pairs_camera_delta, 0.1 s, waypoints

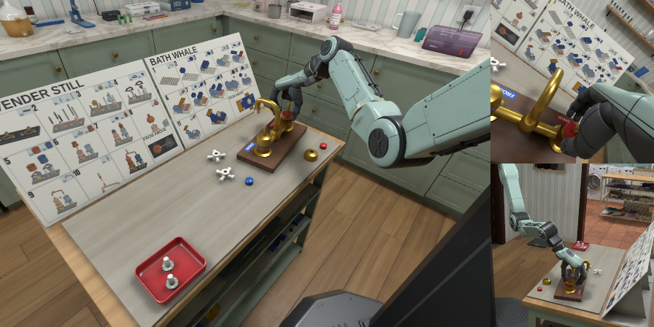R 134 -176 935, -4 76 65, -74 -46 49, 45, tips 16 21 149, 30 84 150, 8 85 150, -13 48 79. Base. Camera 561, 4 -76 -65

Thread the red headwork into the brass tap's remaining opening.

position x=+1 y=+12 z=-14 rotation rx=+0.3 ry=-0.6 rz=-0.5 grip=-9 thumb thumb_x=+6 thumb_y=+10 thumb_z=+0 index index_x=+1 index_y=+1 index_z=+0 middle middle_x=+0 middle_y=-1 middle_z=+0 ring ring_x=+0 ring_y=+0 ring_z=-1 | base forward=+0 left=+0 turn_left=+0.0
